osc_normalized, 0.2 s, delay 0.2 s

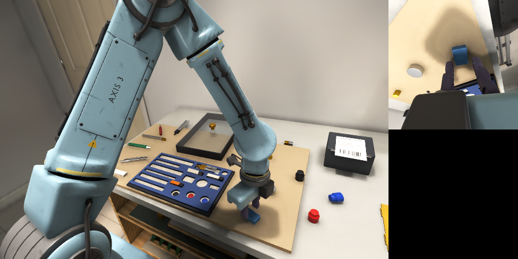R 405 -184 48, -1 0 -100, -95 33 1, 33. Base. Camera 16 -303 499, 72 50 -48, 51 -85 -12

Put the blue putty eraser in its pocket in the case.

[0.001, -0.001, -0.039, 0.000, 0.000, 0.000, 0.08, 0.000, 0.000, 0.000]
